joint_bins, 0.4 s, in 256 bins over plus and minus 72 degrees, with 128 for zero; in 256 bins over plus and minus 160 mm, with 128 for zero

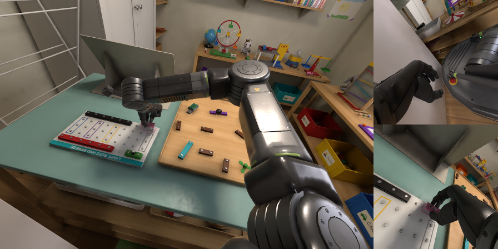R joints 115 48 -114 100 62 -88 112, 569 -328 807, 0 0 -100, 54 -84 0, 15, tips 15 31 124, 24 60 125, 6 61 125, -10 43 56, -22 42 51. L joints -54 23 1 95 128 -27 -128, 23 255 439, 5 -17 -99, -84 53 -13, 31, tips 15 -23 124, 21 -70 126, 4 -70 125, -12 -71 122, -28 -73 109. Torso joints 162. Base. Head -45 34. Camera 152 -63 1247, 47 -59 -66, -69 -71 14

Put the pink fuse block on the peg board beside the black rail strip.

127 129 127 129 126 130 128 1 128 128 128 128 128 128 128 128 128 128 128 128 128 128 128 128 128 128 128 128 128 128 82 128 128 128 128 128 128 128 128 128 128 128 128 128 128 128 128 128 128 128 128 128
